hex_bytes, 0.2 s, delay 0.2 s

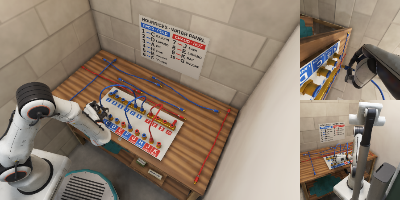R -306 1010 695, 29 38 88, -95 -1 31, 1, tips 24 50 155, 26 80 158, 9 64 88, -14 62 79, -32 60 71. Base. Camera 1124, 0 80 59, 100 0 0

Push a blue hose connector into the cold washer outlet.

8897F28237FC79A806FFF80280F7FB7F97E97F8800802810800800800800800800800800800
